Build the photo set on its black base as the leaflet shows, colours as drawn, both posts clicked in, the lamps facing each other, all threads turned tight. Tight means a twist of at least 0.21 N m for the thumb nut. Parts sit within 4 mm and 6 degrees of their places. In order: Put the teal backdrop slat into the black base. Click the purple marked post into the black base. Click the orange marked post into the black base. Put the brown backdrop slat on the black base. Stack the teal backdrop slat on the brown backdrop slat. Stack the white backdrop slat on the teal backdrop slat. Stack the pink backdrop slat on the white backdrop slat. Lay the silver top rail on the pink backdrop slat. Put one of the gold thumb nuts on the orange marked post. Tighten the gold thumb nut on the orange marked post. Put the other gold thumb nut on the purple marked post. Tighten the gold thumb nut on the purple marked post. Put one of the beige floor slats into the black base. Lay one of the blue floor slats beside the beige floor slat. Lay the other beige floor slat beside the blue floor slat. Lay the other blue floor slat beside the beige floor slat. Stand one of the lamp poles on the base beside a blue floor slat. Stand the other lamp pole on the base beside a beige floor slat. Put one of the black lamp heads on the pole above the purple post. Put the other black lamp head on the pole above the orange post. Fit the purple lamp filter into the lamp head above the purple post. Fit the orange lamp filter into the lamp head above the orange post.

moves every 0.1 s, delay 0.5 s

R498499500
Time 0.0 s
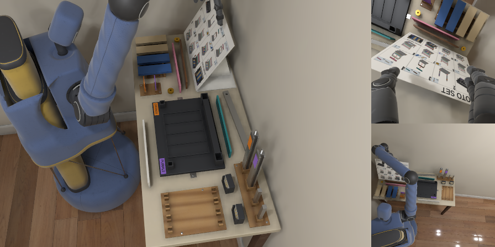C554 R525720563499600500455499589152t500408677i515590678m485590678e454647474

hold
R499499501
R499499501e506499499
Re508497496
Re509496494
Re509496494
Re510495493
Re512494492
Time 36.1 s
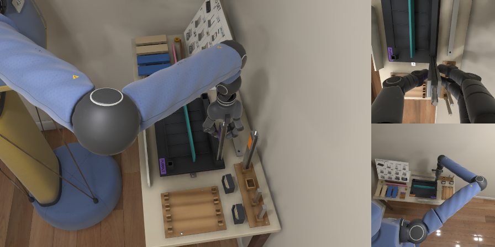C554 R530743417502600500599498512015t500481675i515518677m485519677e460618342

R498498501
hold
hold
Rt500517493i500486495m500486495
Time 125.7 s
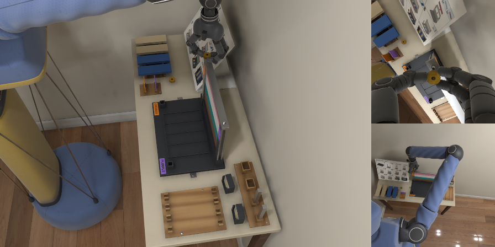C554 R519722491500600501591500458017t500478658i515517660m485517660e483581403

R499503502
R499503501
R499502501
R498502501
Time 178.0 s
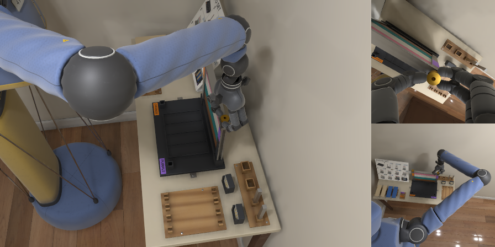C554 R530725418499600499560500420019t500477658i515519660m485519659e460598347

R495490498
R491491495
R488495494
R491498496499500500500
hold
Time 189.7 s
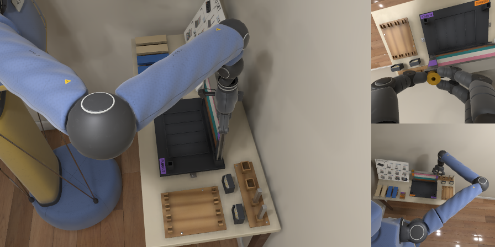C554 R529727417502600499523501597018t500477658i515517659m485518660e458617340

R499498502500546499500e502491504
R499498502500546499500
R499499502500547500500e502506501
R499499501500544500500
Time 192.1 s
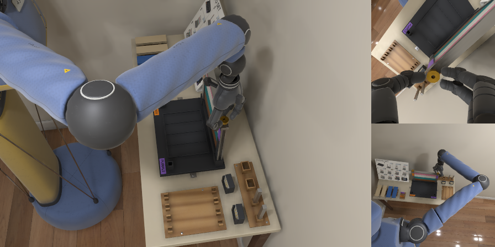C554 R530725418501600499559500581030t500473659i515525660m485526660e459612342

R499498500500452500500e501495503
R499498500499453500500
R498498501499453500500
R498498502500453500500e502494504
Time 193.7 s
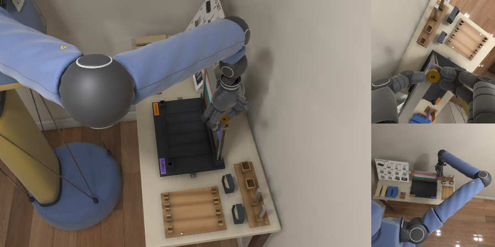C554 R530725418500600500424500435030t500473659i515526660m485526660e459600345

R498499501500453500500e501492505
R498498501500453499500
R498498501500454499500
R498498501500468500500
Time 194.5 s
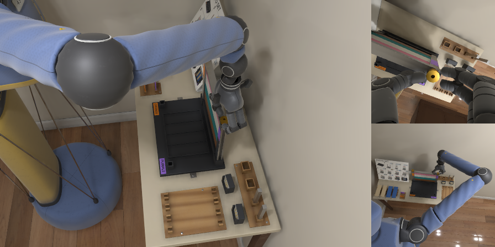C554 R530725418500600500546500411030t500473659i515526660m485526660e459592349

R498499501500502500500t500505500i500498500m500497500
R498499501500503500500t500507500i500495500m500495500e502507499
R498498500500504500500m500495500e502508499
R499498501500505500500t500499500i500495500m500495500e501506498
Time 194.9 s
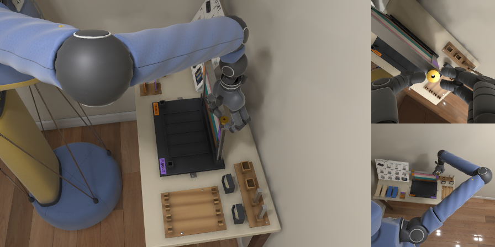C554 R530725418500600500570500429030t500473659i515526660m485526660e459591349

R499498501500508500500i500495500m500495500
R499499501500514500500i500495500m500495500
R498499501500528500500i500495500m500499500
R498499501499541500500i500495500
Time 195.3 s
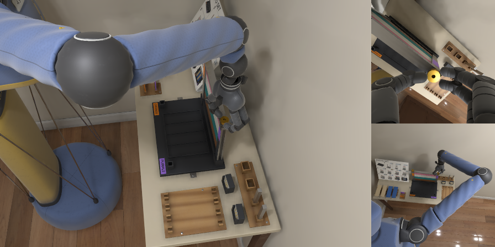C554 R530725418500600500568500426023t500478659i515523660m485523660e459592349

R498499501499546500500t500504498i500499499m500497498e501510497
R498499501500548499500t500509496i500496497m500493496
R498499501500549499500t500513494i500494496m500488494e500510496
R498499501500549500500t500513494m500487494
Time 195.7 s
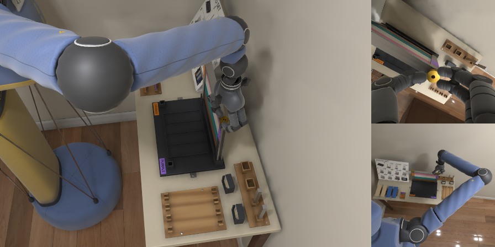C554 R530725417500600500553501415019t500476659i515517660m485518661e459593348

R499499502500548500500t500513494i500493497m500486494
R499499502500548500500e501510497
R499499502500549500500m500485493
R498499502500548500500i500492496e501509498
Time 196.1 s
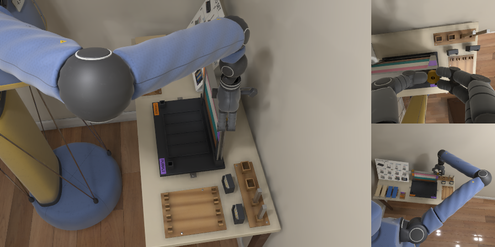C554 R530725417500600500485500401018t500477658i515515659m485519660e459598346

R498500502500548499500
R499500503500548499500
R499499503500549500500e501509498
R499500503500548500500
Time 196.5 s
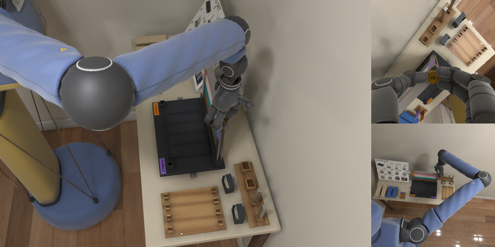C554 R530725417500600500423500436017t500478659i515515659m485520661e459601345

R499500503500548500500e502508500
R498499502500548500500
R498499502500548500500e501508499
R499500502500548500500
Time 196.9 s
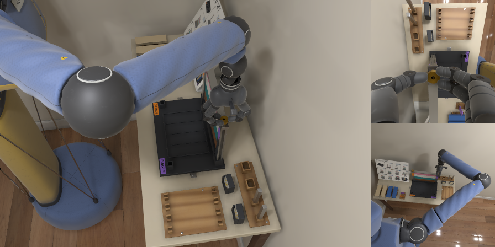C554 R530725417500600500400500495017t500478659i515515659m485520661e459605343

R499500501500549500500e501508499
R499499501500548500500
R499499501500548500500
R499499501500548500500e501507499
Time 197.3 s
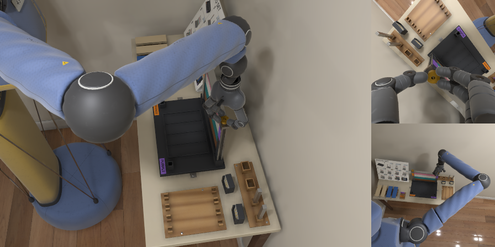C554 R530725417500600500428500570017t500478659i515515659m485520661e459608343

R498499501500548500500
R498499502500549500500e501505500
R499499501500548500500
R499499501500549500500
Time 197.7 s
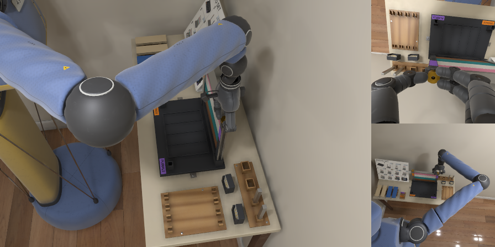C554 R530725417500600500493500600017t500478659i515515659m485520661e459610342

R498499501500549500500e500508498
R498499501501548500500i500493497m500484492
R498499501501548500500e500506499
R499499501500548500500
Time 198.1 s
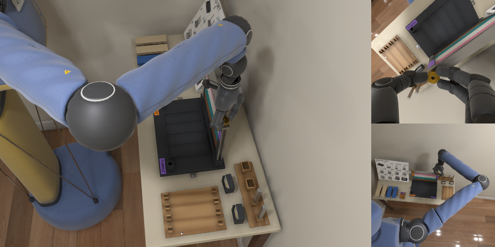C554 R530725418500600500554500584017t500478659i515515660m485520661e459612342

R499499501500547500500
R498499501500532500500
R498499500500512500500e500501500
hold
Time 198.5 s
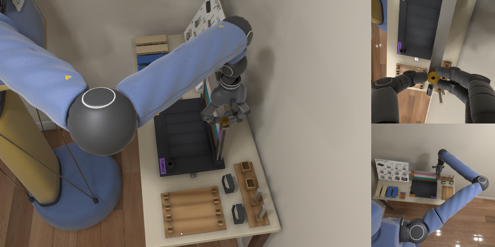C554 R530725418500600500599500517017t500478659i515515660m485520661e459615341

R498499501500500500500
hold
Rt500510495i500495498m500487493
R498499501500498500500t500504498i500498499m500494497
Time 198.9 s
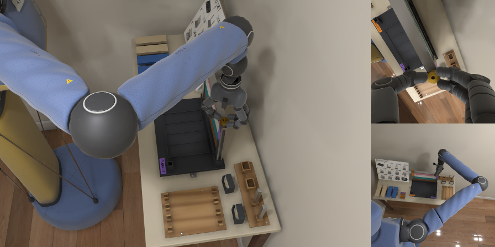C554 R530725418500600500593500464017t500478659i515514660m485520661e459618341

R498498501500496500500t500499500i500501500m500501500e500494501
R498498501500488500500t500498500i500502500m500502500e500493501
R498498501500477500500t500497500i500503500m500504500
R499499501500466500500t500496500i500504500m500505500
R499499501500458500500t500495500i500509500m500505500e501497502
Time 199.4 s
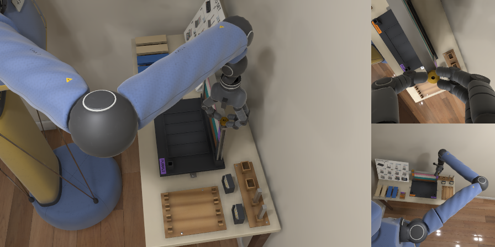C554 R530725418500600500592500462017t500478659i515514660m485520661e459617341

R499499501500453500500t500498500m500503499
R498498501500453500500e500496501
R498498501500453500500
R499498501500453500500e501495502
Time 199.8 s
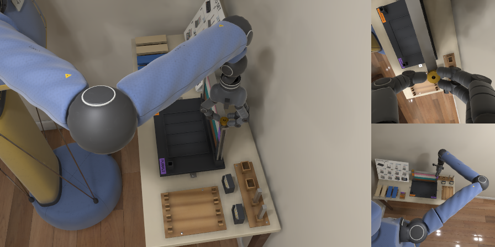C554 R530724418500600500598500480020t500476659i515516660m485521661e459614341

R499498501500453500500
R499498501500452500500
R498499501500453500500e500496501
R498498501500452499500
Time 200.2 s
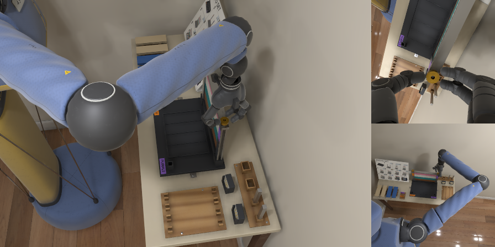C554 R530725417500600500584500554030t500472659i515525660m485526660e459613342

R499498501500452499500e500493502
R499498501500453500500
R499498500499453500500
R498499501499453500500e501496502
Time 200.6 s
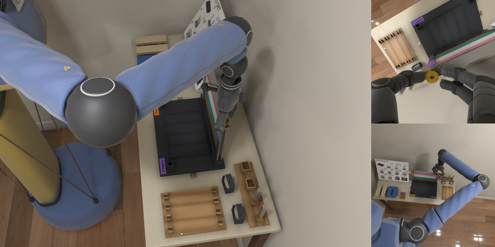C554 R530725418499600500528500596031t500472659i515525660m485526660e459610342

R498498501500453500500
R499498501500453500500e500493502
R499498501500453500500
R498498501500453500500
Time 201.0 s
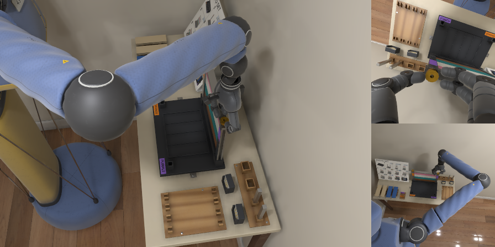C554 R530725418500600500466500594031t500472659i515525660m485526660e459607343

R499498501500452499500e500495502
R499498501500453499500
R498498501500452500500
R498498500500452500500e501493504
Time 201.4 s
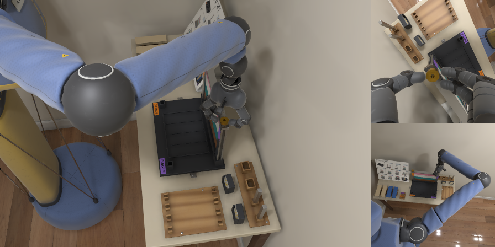C554 R530725417499600500409500541031t500472659i515525660m485526660e459604344

R499498501500453500500
R498498501500453500500
R498498501500453499500e501493504
R499498501500453499500
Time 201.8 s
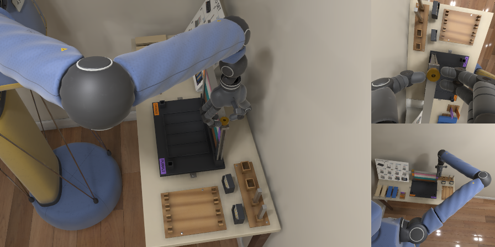C554 R530725418500600500405500470031t500472659i515525660m485526660e459601345

R498498501499452500500
R498499501500453500500e502493506
R499498501500453500500
R498498501500453500500
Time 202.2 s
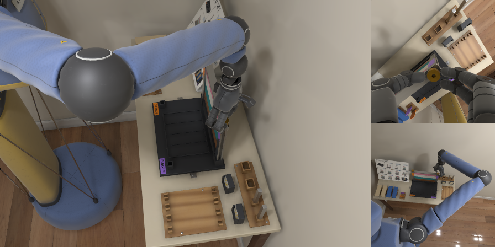C554 R530725417499600500448500414031t500472659i515525660m485526660e459598346

R498498501500452500500e502492506
R499498500500465500500
R499498501500485500500
R498499501
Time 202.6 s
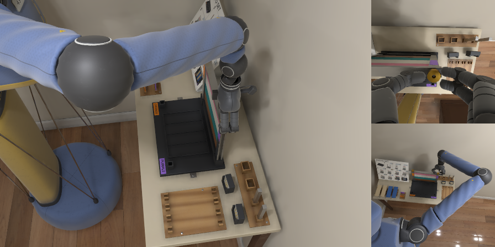C554 R530725418500600500509500400031t500472659i515525660m485526660e459593349

hold
Rt500503500i500499500m500499500
Rt500507500i500495500m500495500
R499498501500502500500e501508497
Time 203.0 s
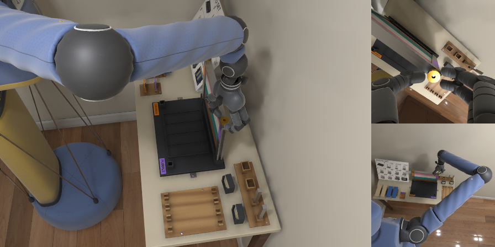C554 R530725417499600500569500428031t500472659i515525660m485526660e459589351

R499498501500503500500i500495500m500495500e501510496
R499499501500504499500t500498500i500495500m500495500
R498499501500507499500i500495500m500495500
R498498501500511500500i500500501m500495500
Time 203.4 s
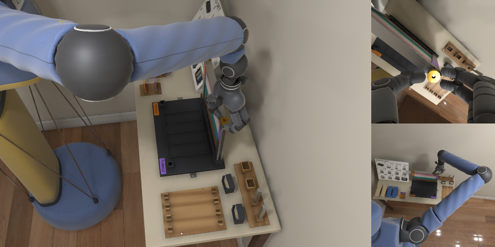C554 R530725417499600500569501428029t500474659i515525660m485525660e459589351

R498498501500522500500t500501499i500501500m500499499
R499499502500536500500t500507497i500498498m500497497
R499499502500545500500t500511495i500493496m500493496e502510498
R498499501500548500500t500513494i500490495m500490495
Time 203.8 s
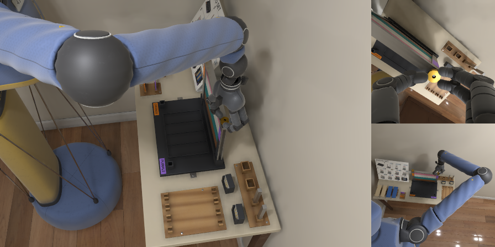C554 R530725417500600500565500424019t500477659i515519660m485519660e459591349

R498499501500548500500i500489495
R498499501500549500500i500488495m500489495e501512496
R498499501500548500500
R499499501500548500500e501510497
